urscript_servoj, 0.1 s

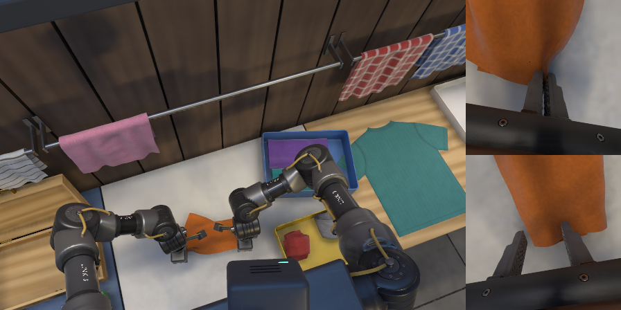R joints 59 12 -111 101 -65 -35 99, 325 -81 42, 1 4 -100, 98 -22 0, 46. L joints 66 15 -124 98 -49 -27 67, 355 123 24, -1 -5 -100, -98 22 0, 5. Torso joints 881. Camera 109 27 1284, 39 -13 -91, -31 -95 0
servoj([1.0263, 0.2082, -1.9439, 1.7662, -1.1420, -0.6193, 1.7337]) # right
rq_move(148) # right
servoj([1.1531, 0.2580, -2.1662, 1.7161, -0.8628, -0.4760, 1.1687]) # left
rq_move(244) # left
set_torso([0.881])

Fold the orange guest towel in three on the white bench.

servoj([1.0240, 0.2058, -1.9476, 1.7666, -1.1429, -0.6306, 1.7376]) # right
rq_move(245) # left
